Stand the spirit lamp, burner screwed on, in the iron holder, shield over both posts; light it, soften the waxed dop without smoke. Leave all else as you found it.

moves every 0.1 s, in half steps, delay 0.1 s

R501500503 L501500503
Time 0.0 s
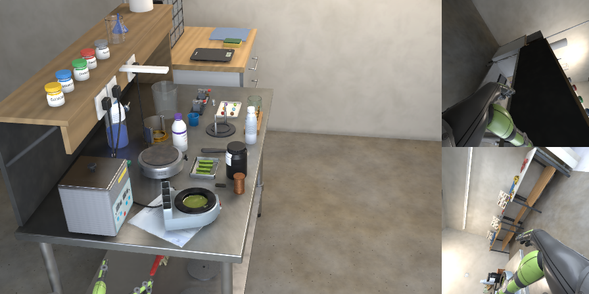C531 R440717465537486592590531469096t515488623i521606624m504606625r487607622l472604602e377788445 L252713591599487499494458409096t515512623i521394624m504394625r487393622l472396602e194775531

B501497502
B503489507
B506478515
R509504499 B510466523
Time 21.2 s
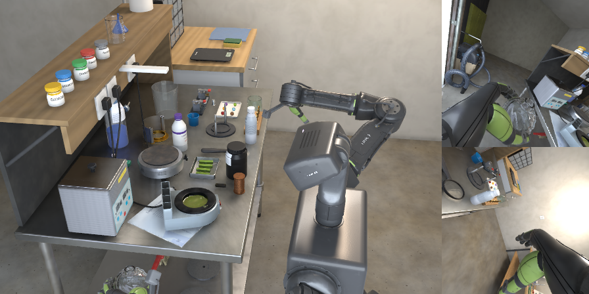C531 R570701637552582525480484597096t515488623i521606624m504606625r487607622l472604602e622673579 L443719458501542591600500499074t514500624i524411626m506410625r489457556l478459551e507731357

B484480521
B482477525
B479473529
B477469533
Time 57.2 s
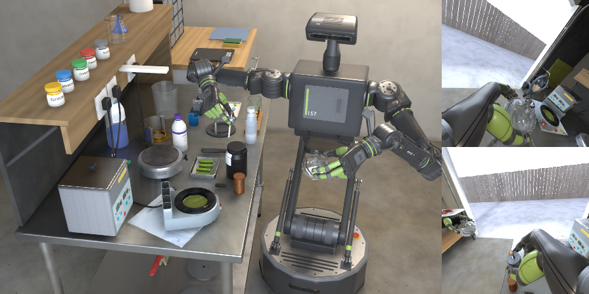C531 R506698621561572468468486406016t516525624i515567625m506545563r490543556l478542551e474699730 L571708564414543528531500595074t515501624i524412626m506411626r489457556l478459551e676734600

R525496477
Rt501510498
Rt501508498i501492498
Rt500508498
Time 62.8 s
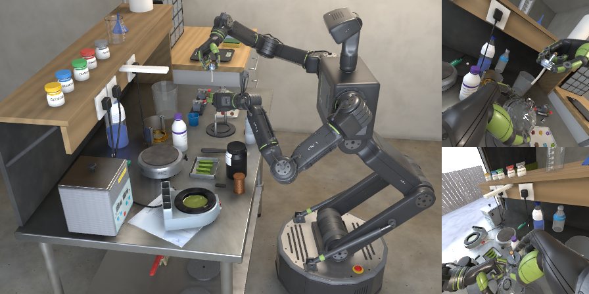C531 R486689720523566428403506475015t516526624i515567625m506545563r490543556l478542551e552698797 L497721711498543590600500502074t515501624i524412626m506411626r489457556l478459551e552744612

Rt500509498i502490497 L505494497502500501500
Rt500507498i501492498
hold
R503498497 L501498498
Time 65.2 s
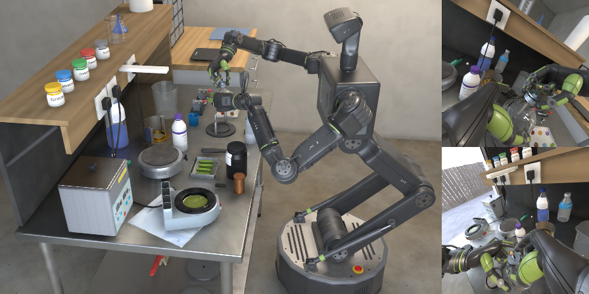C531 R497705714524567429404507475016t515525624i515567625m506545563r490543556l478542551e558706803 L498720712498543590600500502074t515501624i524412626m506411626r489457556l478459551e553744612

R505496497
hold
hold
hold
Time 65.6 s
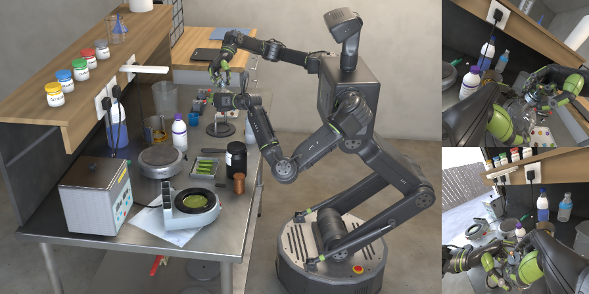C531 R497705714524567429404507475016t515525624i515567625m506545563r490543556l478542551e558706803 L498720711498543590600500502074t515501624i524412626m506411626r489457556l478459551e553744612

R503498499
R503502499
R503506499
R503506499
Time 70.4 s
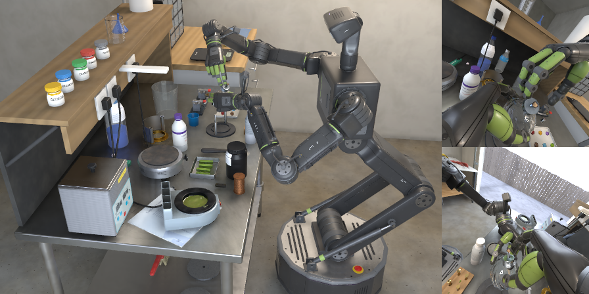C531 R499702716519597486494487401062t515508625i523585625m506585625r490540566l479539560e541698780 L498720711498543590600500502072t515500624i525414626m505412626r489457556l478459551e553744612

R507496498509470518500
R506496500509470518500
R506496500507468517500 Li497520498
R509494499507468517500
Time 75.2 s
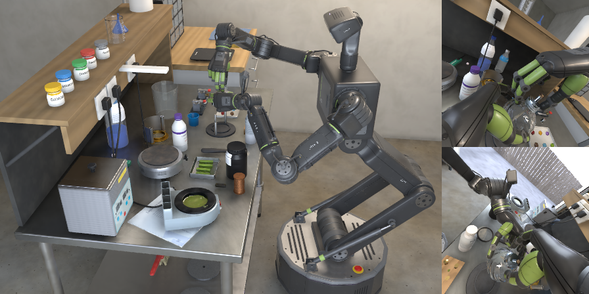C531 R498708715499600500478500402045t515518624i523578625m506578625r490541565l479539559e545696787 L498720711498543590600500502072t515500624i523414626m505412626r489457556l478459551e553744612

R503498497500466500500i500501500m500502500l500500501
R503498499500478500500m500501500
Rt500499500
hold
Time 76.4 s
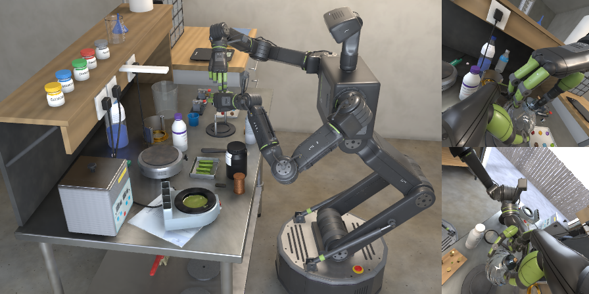C531 R498708713499600500494500400050t515514624i523579625m506579625r490540566l478539560e542696782 L498720711498542591600500502072t515500624i523414626m505412626r489457556l478459551e553744612

R502494494
R503496492
R503496492
R503496497t500501500
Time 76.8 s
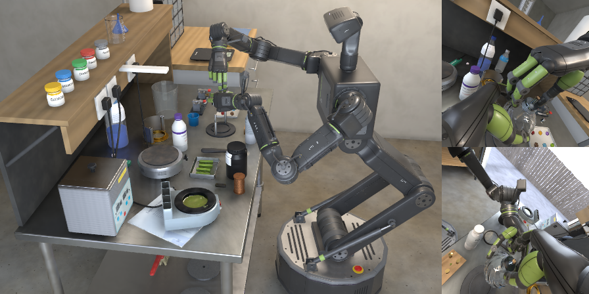C531 R498707712499600500494500400051t515513624i523579625m506579625r490540566l478539560e542696782 L498720711498542591600500502072t515500624i523414626m505412626r489457556l478459551e553744612

R503496505
R503498509
R502498511
R503498509e504492508
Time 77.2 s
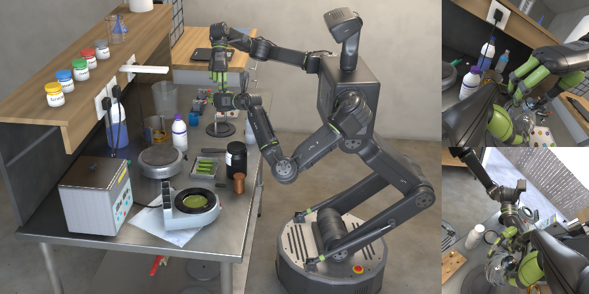C531 R498707713499600500494500400050t515514624i523579625m506579625r490540566l478539560e542696782 L498720711498542591600500502072t515500624i523414626m505412626r489457556l478459551e553744612

Re501494503
hold
hold
hold
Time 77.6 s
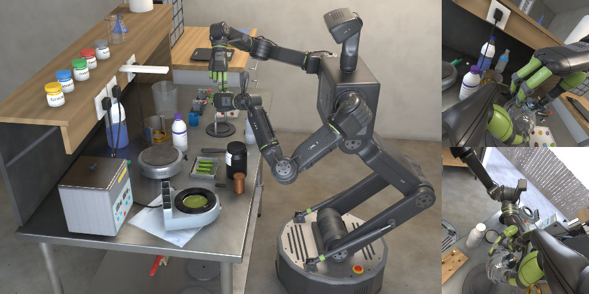C531 R498707714499600500495500400050t515514624i523579625m506579625r490540566l478539560e543696783 L498720711498543590600500502072t515500624i523414626m505412626r489457556l478459551e553744612

R504500501501486504500t500503500i500499500m500499500
R506502502500470506500t500509499i500495499m500496499r500500498l501500499
R508504503497462508500t500504500i500498500m500498500r500500499l501500500
R508504503497462508500t500510498i500494499m500495499r500500498l500500498
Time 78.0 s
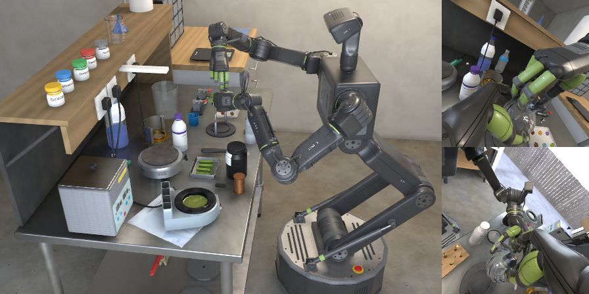C531 R498708715496600499508500400042t515520624i523576625m506577625r490540565l479539559e542696782 L498720711498542591600500502072t515500624i523414626m505412626r489457556l478459551e553744612

R505504504497462508500t500497501i500501501m500500501r500500501l500500501
R506502502498466506500t500496501l500500501
R506500502499478504500
R504498499t500498500
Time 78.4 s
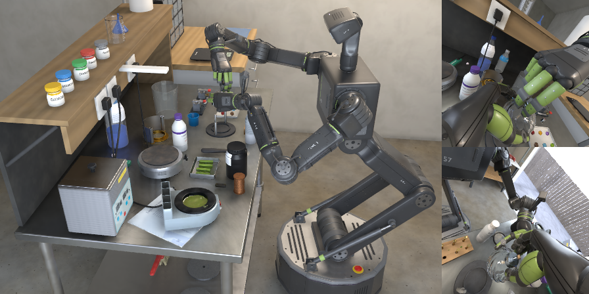C531 R499709715492600496534499406043t515519625i523576626m506576625r490540566l479539560e541698779 L498720711498542591600500502072t515500624i523414626m505412626r489457556l478459551e553744612

R503498499
hold
Rt500506500i500493500m500495500
hold
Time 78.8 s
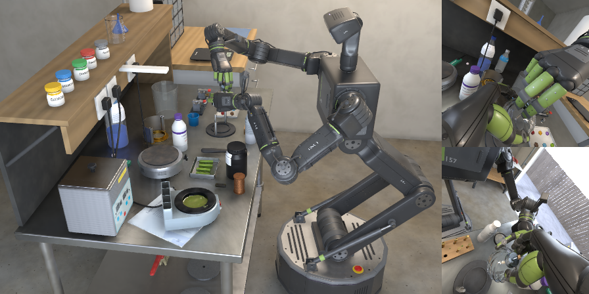C531 R499709715492600496535499406044t515518625i523576626m506576626r490540566l479539560e541698779 L498720711498542591600500502072t515500624i523414626m505412626r489457556l478459551e553744612

Rt500505500i500493500m500495500
Rt500505500i500493500m500495500
Rt500505500i500493500m500495500 Lt504458495i497520498m502521496
Rt500500499m500494500
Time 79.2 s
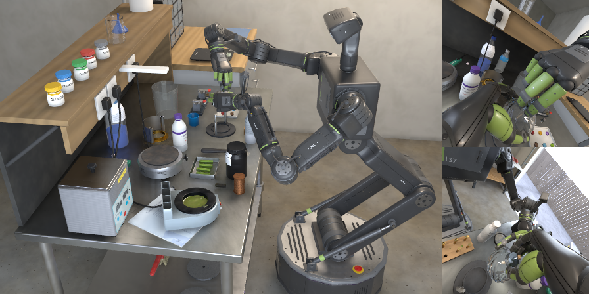C531 R499709715492600496535499406029t515524625i524567626m506569626r490540566l479539560e541698779 L498720711498542591600500502072t515500624i523414626m505412626r489457556l478459551e553744612

Rt500502500i500496499m500499500
Rt501516496i499491497m500495497r500500498l500500499
Rt502529491i498486495m500490495r500500497l501500497
Rt504536485i497482493m499485493r500500497
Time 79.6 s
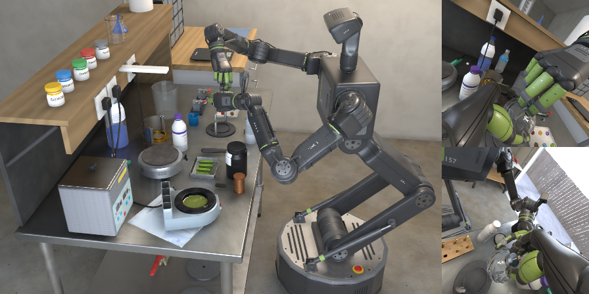C531 R499709715492600496535499406026t515525625i524565626m506567625r490540565l479539559e541698779 L498720711498542591600500502072t515500624i523414626m506412626r489457556l478459551e553744612

Rt503535486i497481493r500500497l501501497
Rr500500497
Rt503530489i497482494m500486495r500500497l500500498
Rt502524492i498485495m501490496r500500497l500500498
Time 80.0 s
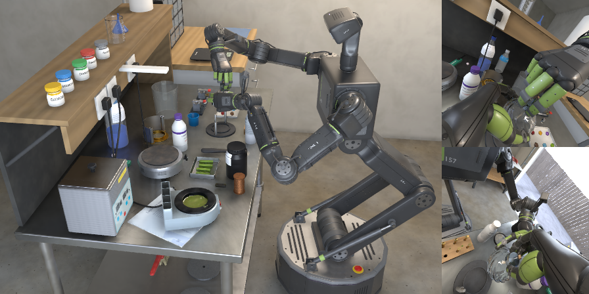C531 R499709715492600496535499406024t515527624i524565626m505566625r490540561l479540555e541698779 L498720711498542591600500502072t515500624i523414626m506412626r489457556l478459551e553744612

Rl500500498
R503498499500506500500r500501497l500501498
R503498499498538499500l500501498e516504533
R503498499494574498500
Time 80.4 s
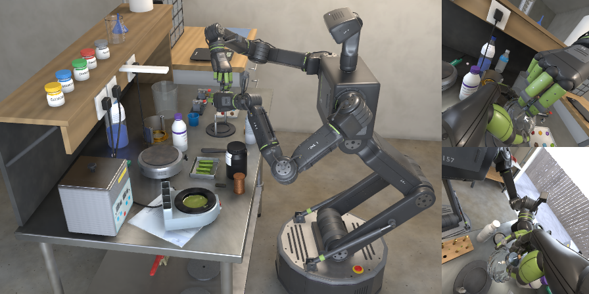C531 R499709715492600496531499405024t514527624i525565626m507567625r490541558l479540553e541698779 L498720711498542591600500502072t515500624i523414626m506412626r489457556l478459551e553744612

R504498499492592497500t505524492m499489496r499501499l500501499
R503500499491594497500t506527491i496484495m499487495l500501499
R501500498491594497500t506526491i496485495r500501499e533488547
R501498496491594495500t506529490i496483494m500486495r500501499
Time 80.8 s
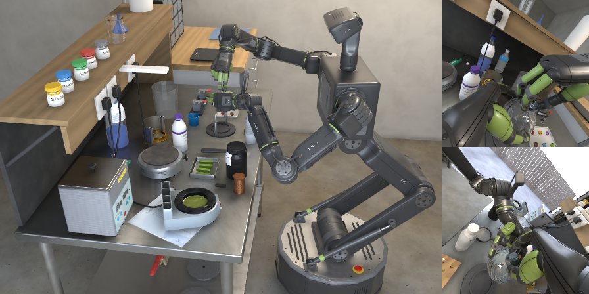C531 R499709716491600496458493410024t514527624i524565626m506567625r490542556l478542551e549698793 L498720711498543590600500502072t515500624i523414626m506412626r489457556l478459551e553744612

R501498496491594495500t505532488i497481493m500485494
R501500496493594496500t505534487i497480493
R501500498492596497500m499485494r500501500
R501498498492596497500
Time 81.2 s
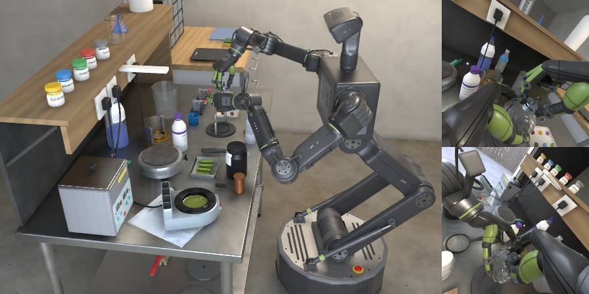C531 R499709715492600496410491458024t514527624i525564626m507566625r490543556l478542551e550692794 L498720711498543590600500502072t515500624i523414626m506412626r489457556l478459551e553744612

R501498498492596497500
R499498497493588496500
R501498498497556497500
R501498498500522500500t507534486
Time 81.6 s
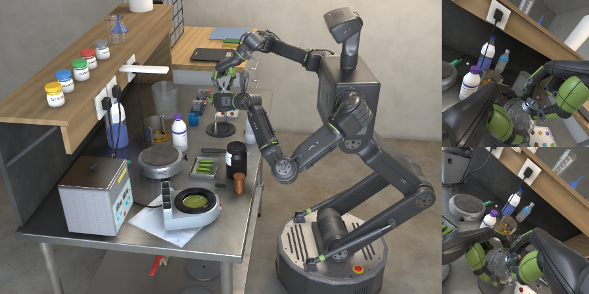C531 R499709715491600495401492512024t514526624i524564626m506566625r490543556l478542551e546688786 L498720711498543591600500502072t515500624i523414626m506412626r489457556l478459551e553744612

R502498501
hold
Rt505526491i497486495m500489496
Rt501509498i499495499m500496499
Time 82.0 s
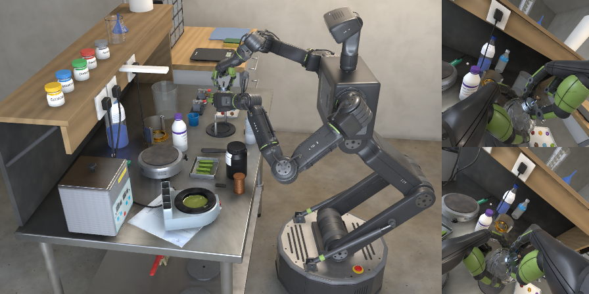C531 R499709715491599496402492516024t514526624i524564626m506566625r490543556l478542551e545687784 L498720711498543590600500502072t515500624i523414626m506412626r489457556l478459551e553744612

Rt500499500i500501500m500501500
Rt500497500i500503500m500503500
Rt500496500i500505500m500505500
Rt501493500i500510500m500510500r500498503l500498504
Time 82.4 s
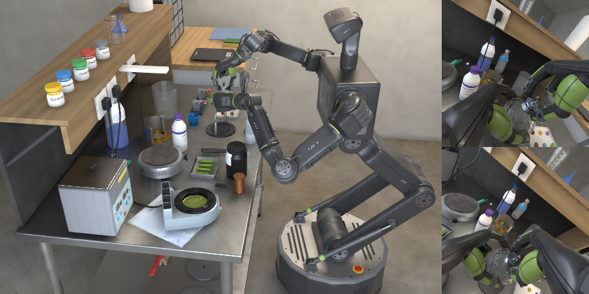C531 R499709715491600496402492516030t514523624i524567626m506569625r490543556l478542551e545687784 L498720711498542591600500502072t515500624i523414626m506412626r489457556l478459551e553744612

Rt501495500i500507500m500505500r500497504l500499503
Rt501498500r500498506l501498505
Rt500501500l500500503 Lt505459495i498520498m500521496
R504498501l500500503
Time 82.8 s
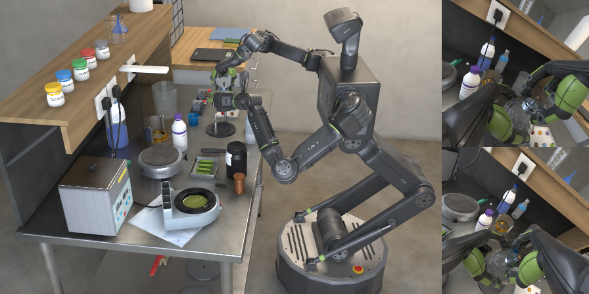C531 R499709715491600496402492516042t515518624i524575626m506575625r490540562l478540556e545687784 L498720711498542591600500502072t515500624i523414626m506412626r489457556l478459551e553744612

R503498503500494500500t500501500r500500502l500500502
R503498503502462501500r500500502e517508531
R504498501506426502500r500500502l501500501
R504498501507410504500r500500502l501500501
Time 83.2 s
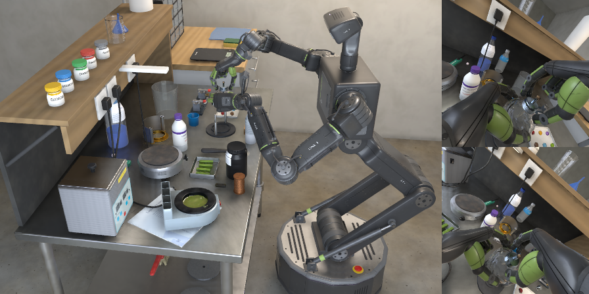C531 R499709715492600496401492489041t515519624i524575626m506575625r490540565l478540558e548689789 L498720711498542591600500502072t516500624i523414626m505412626r489457556l478459551e553744612

R502498501507406504500
R501498498507404504500l500499501 Lt502458494
R501496498507404504500
R503496499507406504500
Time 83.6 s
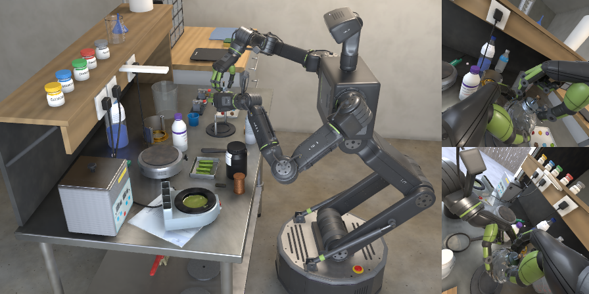C531 R499709716492600496425491434041t515519624i524575626m506575625r490540566l479539559e551694795 L498720712498543590600500502072t516500624i523414626m505412626r489457556l478459551e553744612

R503496499507406504500e484514480
R503498499507406504500
R501498498507406504500
R501498498507404504500
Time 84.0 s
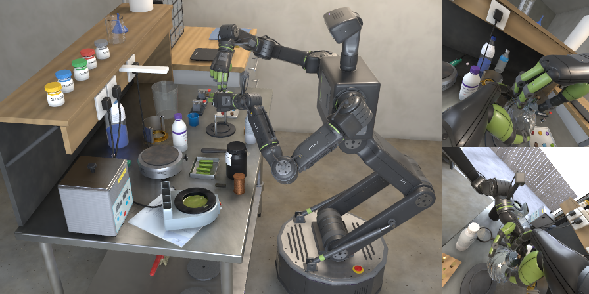C531 R499709716492600496485495401041t515519624i524575626m506575625r490540566l479539560e548698791 L498720712498543590600500502072t516500624i523414626m505412626r489457556l478459551e553744612

R501496498507412504500
R503496497505444504500
hold
Lt501459495
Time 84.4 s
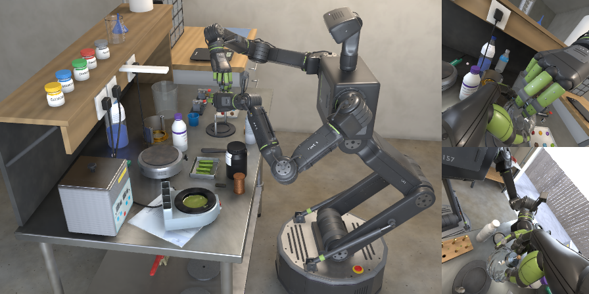C531 R499709715492600495535498406041t515519624i524575626m506575625r490540566l479539560e541697779 L498720711498542591600500502072t516500624i523414626m505412626r489457556l478459551e553744612

R504498501500500500500
hold
Rt500505500i499493499m500495500
hold
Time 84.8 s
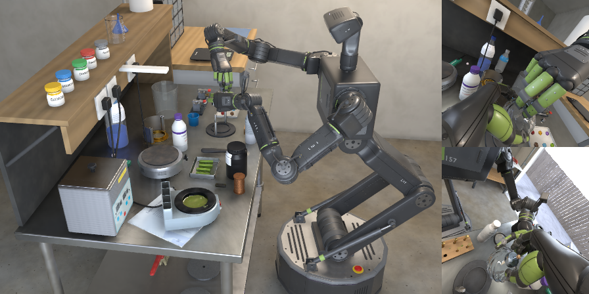C531 R499709716492600495535498406040t515519624i524574626m506574625r490540566l479539560e541697779 L498720711498543590600500502072t514500624i523414626m505412626r489457556l478459551e553744612

Rt500505500i500494500m500495500
Rt500504500i500496500m500495500
Rt500504500i500501500m500495500
Rt500499500i500501500m500495500
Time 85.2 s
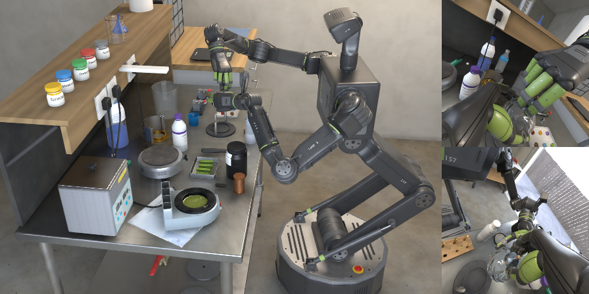C531 R499709715492600495535498406028t515524625i524568626m506568625r490540566l479539560e541697779 L498720711498543590600500502072t514500624i523414626m505412626r489457556l478459551e553744612

Rt501512497i499493498m500495498r500500499l500500499
Rt502522493i499487497m500491496r500500497l501500497
Ri499489497
Rt502523493i498488497m499490496r500500497l501501497
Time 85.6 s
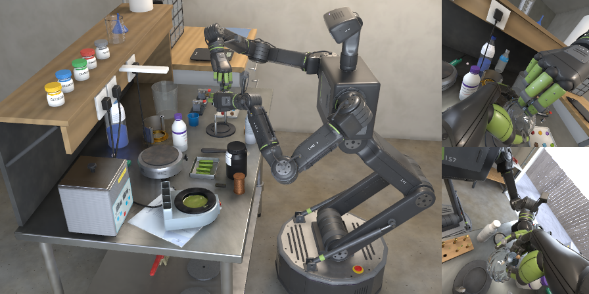C531 R499709715492600495535498406025t515526624i524566625m506566625r490540564l479539558e541697779 L498720711498543591600500502072t514500624i523414626m505412626r489457556l478459551e553744612

Rr500500497l501501497
Rr500500497 Lt504459495
Rm500490496r500500497l500500498
R503498499500506500500
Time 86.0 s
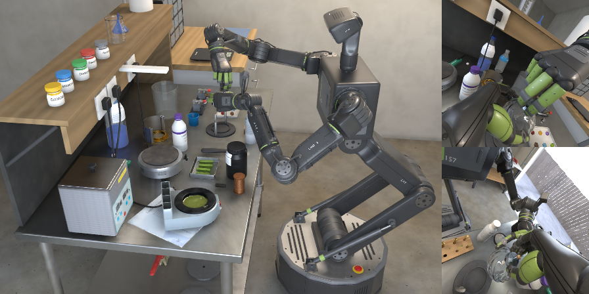C531 R499709716492600495535498406025t515527624i524566625m505566625r490540560l479540554e541697779 L498720711498542591600500502072t514500624i523414626m505412626r489457556l478459551e553744612

R501498498498538499500t502524492r500501497l500500498e516498533
R503500499494574498500
R504498501492592497500t503525492i498487496m500488495l500501498
R504500501491594495500t504528490i498485495m500487494r499501499
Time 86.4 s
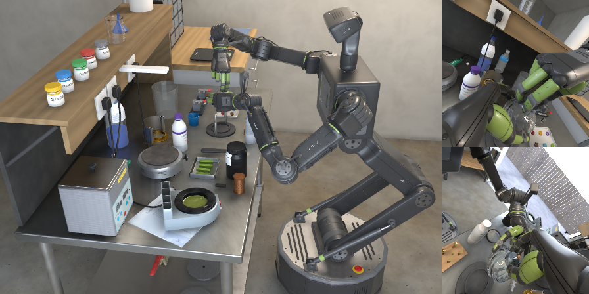C531 R499709716491600496491496401025t514527624i524566625m506566625r491541557l479540552e546698789 L498720711498543590600500502072t514499624i523414626m505412626r489457556l478459551e553744612

R501498498491594495500t504531488i498483494m500485493l500501499 L503496499
R501500496492594497500r499501499l500501500
R501500496492594497500t505532488r500502499
R503498497491596497500m499486494l500501500
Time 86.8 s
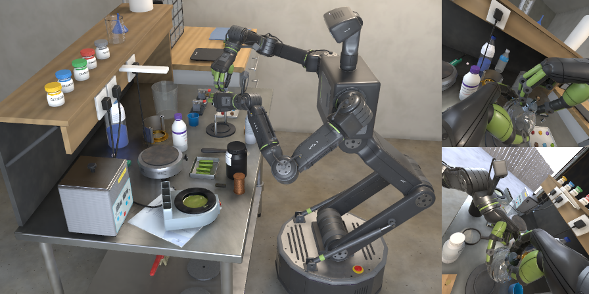C531 R499709716491600496430491429024t514527624i524565625m506566625r490542556l478541551e551695796 L498720711498543590600500502072t514499624i523414626m505412626r489457556l478459551e553744612

R501498498491596495500e491468482
R501500498493594496500
R501500498493596496500
R501498498494590498500
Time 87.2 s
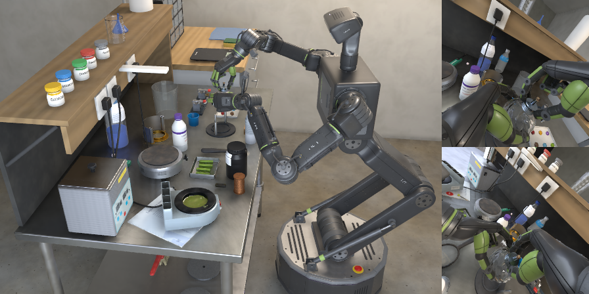C531 R499709715492600495401492491024t514527624i524565625m506566625r490543556l478542551e548688789 L498721711498543590600500502072t514499624i523414626m505412626r489457556l478459551e553744612

R501498498496558499500
hold
hold
hold
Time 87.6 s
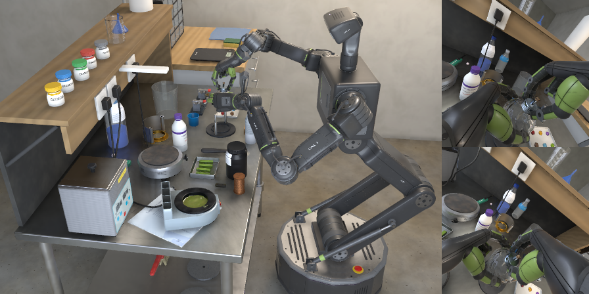C531 R499709715491599495402492517024t514527624i524565625m506566625r490543556l478542551e545686784 L498720711498542591600500502072t514499624i523414626m505412626r489457556l478459551e553744612

Rt505525492i498488497m500489496
Rt502509498i499496499m500496499
Rt500499500i500501500m500501500
Rt500497500i500503500m500503500
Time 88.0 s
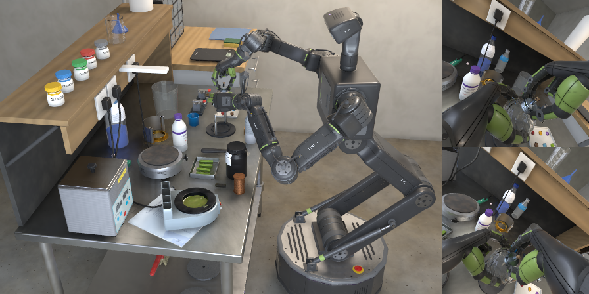C531 R499709715491600495402492517026t514525624i524566625m506566625r490543556l478542551e545686784 L498720711498543590600500502072t514499624i523414626m505412626r489457556l478459551e553744612

Rt500496500i500505500m500505500
Rt501493500i500508500m500508500r500498503l501498503
Ri500505500m500505500l500499503
Rt501498500r500498506l500498505
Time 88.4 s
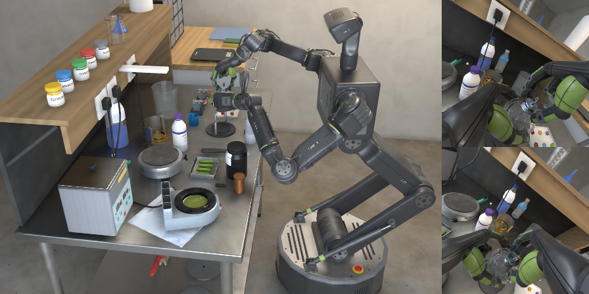C531 R499709715492600496402492517039t514519624i524573625m506573625r490542558l478541553e545686784 L498720711498542591600500502072t514500624i523414626m505412626r489457556l478459551e553744612

Rr500500504l500499503
Ri499500500r500500503 Lt505459495
R504498501502494501500t500501500r500500502l501500502
R504498501504462501500r500500502e516506529
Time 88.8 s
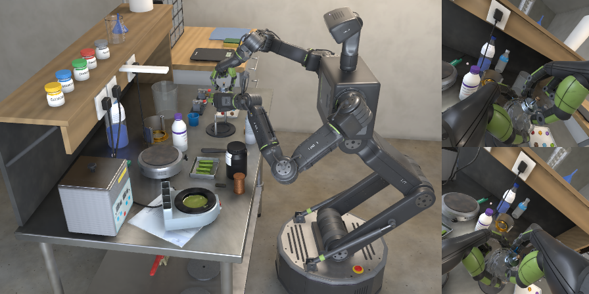C531 R499709715492600496402492516041t515518624i524574625m506574625r490541563l478540556e545686784 L498720711498542591600500502072t515500624i523414626m505412626r489457556l478459551e553744612

R504498499506428502500r500500502
R504498499507410504500r500500502l500500502
R502498501507404504500
R500496500507404504500r500499501
